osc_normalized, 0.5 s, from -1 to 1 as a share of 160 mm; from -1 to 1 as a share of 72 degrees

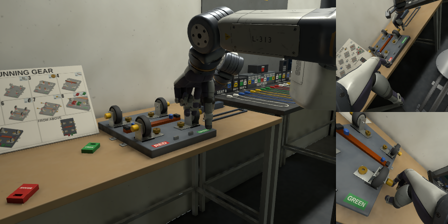R 425 -110 899, 0 0 -100, 78 -62 0, 18, tips 15 24 124, 14 70 125, 6 44 74, -10 40 66, -21 39 59. L 400 293 992, 0 0 -100, -47 88 0, 96, tips 15 12 123, 24 -106 124, 6 -106 125, -10 -40 66, -21 -39 60. Base. Camera 328 891 1164, 23 -94 -25, -97 -24 -2

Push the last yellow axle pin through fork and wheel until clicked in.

[0.032, 0.039, 0.000, 0.000, 0.000, 0.000, 0.63, 0.000, 0.000, 0.000, 0.000, -0.002, 0.006, 0.000, 0.000, 0.000, 0.000, 0.000, 0.000, 0.000, 0.000, 0.000, 0.000, 0.000, 0.000, 0.000, 0.000, 0.000, -1.00, 0.000, 0.000, 0.000, 0.000, 0.000, 0.000, 0.000, 0.000, 0.000, 0.000, 0.000, 0.000, 0.000, 0.000, 0.000, 0.000, 0.000, 0.000]
